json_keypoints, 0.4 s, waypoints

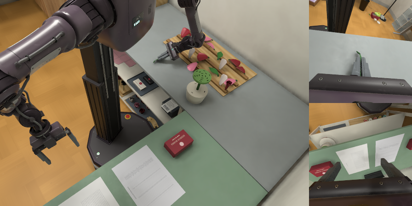R 68 -450 975, 42 0 -91, 42 89 19, 110. L 36 411 789, -65 -44 -62, -74 58 35, 2. Base. Camera 500 -616 1822, -24 54 -81, 86 50 8
{"right": {"points": [17.7, -449.7, 1084.0, 40.6, -507.6, 962.5, 95.5, -392.4, 987.6]}, "left": {"points": [113.5, 463.8, 863.9, 27.7, 417.4, 793.0, 44.2, 404.5, 785.1]}, "base": [0.0, 0.0, 0.000]}

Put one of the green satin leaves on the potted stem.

{"right": {"points": [18.0, -449.3, 1084.2, 40.9, -507.3, 962.8, 95.7, -392.1, 987.7]}, "left": {"points": [114.2, 463.9, 881.6, 29.6, 416.8, 810.0, 44.3, 405.2, 803.0]}}
